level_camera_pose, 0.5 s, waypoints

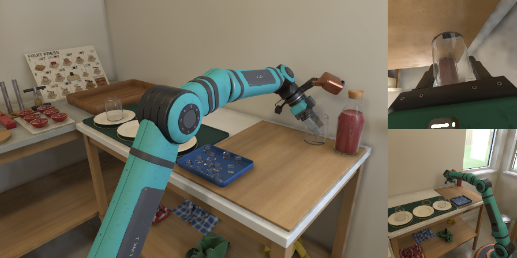R 431 433 972, 60 74 -30, 45 0 89, 75. Camera 500, -2 40 92, 100 4 0
R608608493560574470545500589075

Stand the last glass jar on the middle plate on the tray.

R598600497560574470545500589065
